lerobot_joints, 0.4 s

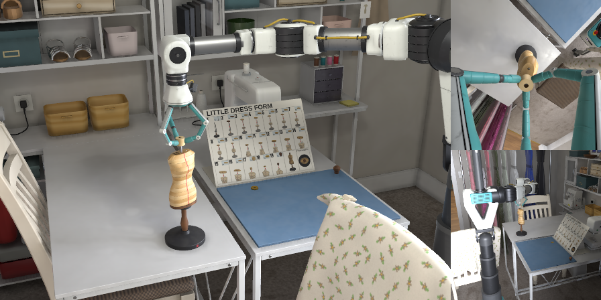R joints 83 50 -81 47 -96 90 77, 652 -467 1074, 0 0 -100, -17 99 0, 22, tips 0 -17 168, 16 9 167, -15 9 168. Torso joints 513. Base. Camera 1000 980 1698, -30 -87 -39, -95 33 -1
{"j1.pos": 83.0, "j2.pos": 49.8, "j3.pos": -80.6, "j4.pos": 47.1, "j5.pos": -96.3, "j6.pos": 89.7, "j7.pos": 77.2, "grip.pos": 12, "thumb_x.pos": 0.0, "thumb_y.pos": -17.0, "thumb_z.pos": 168.0, "index_x.pos": 15.5, "index_y.pos": 9.1, "index_z.pos": 166.9, "middle_x.pos": -14.6, "middle_y.pos": 8.6, "middle_z.pos": 167.5, "t1.pos": 512.7, "forward.pos": 0.0, "left.pos": 0.0, "turn_left.pos": 0.0}

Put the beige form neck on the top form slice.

{"j1.pos": 82.4, "j2.pos": 49.7, "j3.pos": -80.6, "j4.pos": 46.9, "j5.pos": -96.2, "j6.pos": 89.1, "j7.pos": 77.2, "grip.pos": 4, "thumb_x.pos": 0.0, "thumb_y.pos": -14.8, "thumb_z.pos": 167.4, "index_x.pos": 12.1, "index_y.pos": 7.1, "index_z.pos": 164.9, "middle_x.pos": -11.0, "middle_y.pos": 6.9, "middle_z.pos": 165.8, "t1.pos": 512.7, "forward.pos": 0.1, "left.pos": -0.1, "turn_left.pos": 0.0}
